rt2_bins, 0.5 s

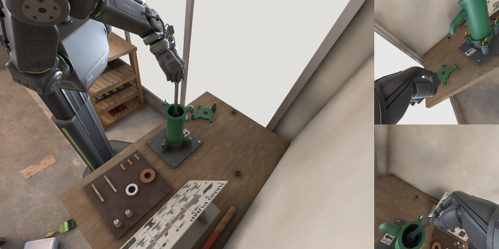R 477 -70 429, 11 13 -99, 75 -66 0, 0, tips 14 35 104, 15 43 105, 5 38 52, -9 36 47, -18 35 43. L 430 286 203, 0 0 -100, -91 42 0, 0, tips 28 -65 80, 24 -89 104, 5 -34 54, -8 -31 49, -19 -32 46. Base. Camera 562 -610 839, -3 64 -77, 99 14 7

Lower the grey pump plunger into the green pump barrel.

0 127 130 68 128 128 128 254 128 128 128 128 128 128 128 128 128 128 128 128 128 128 128 128 128 128 128 128 128 255 128 128 128 128 128 128 128 128 128 128 128 128 128 128 128 128 128 128
